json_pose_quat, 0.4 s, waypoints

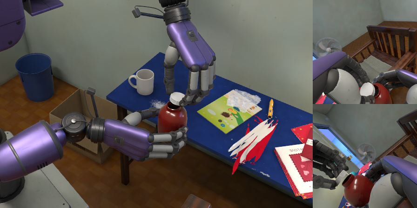R 617 494 184, 7 98 -18, 100 -7 0, 96, tips 26 22 217, 36 144 219, 6 145 219, -22 142 213, -47 152 192. L 618 520 301, 1 -21 -98, -100 1 -1, 47, tips 27 -46 217, 37 -118 219, 7 -119 219, -22 -113 213, -48 -116 191. Camera 1274 -189 1132, -54 50 -67, 66 75 3
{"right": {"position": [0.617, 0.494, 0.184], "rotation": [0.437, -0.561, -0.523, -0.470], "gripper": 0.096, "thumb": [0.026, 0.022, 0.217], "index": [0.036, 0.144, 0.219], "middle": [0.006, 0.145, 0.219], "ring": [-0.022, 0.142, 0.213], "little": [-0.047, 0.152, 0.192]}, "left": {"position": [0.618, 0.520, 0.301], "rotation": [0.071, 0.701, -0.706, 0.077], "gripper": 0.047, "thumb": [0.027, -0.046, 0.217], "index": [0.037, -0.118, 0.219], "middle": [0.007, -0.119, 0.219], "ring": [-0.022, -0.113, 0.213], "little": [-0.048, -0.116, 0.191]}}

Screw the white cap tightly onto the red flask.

{"right": {"position": [0.616, 0.494, 0.186], "rotation": [0.436, -0.560, -0.523, -0.472], "gripper": 0.082, "thumb": [0.028, 0.060, 0.212], "index": [0.036, 0.123, 0.217], "middle": [0.007, 0.132, 0.217], "ring": [-0.022, 0.136, 0.212], "little": [-0.048, 0.155, 0.191]}, "left": {"position": [0.617, 0.503, 0.293], "rotation": [0.089, 0.700, -0.700, 0.107], "gripper": 0.032, "thumb": [0.029, -0.080, 0.208], "index": [0.036, -0.098, 0.213], "middle": [0.008, -0.105, 0.215], "little": [-0.048, -0.117, 0.191]}}
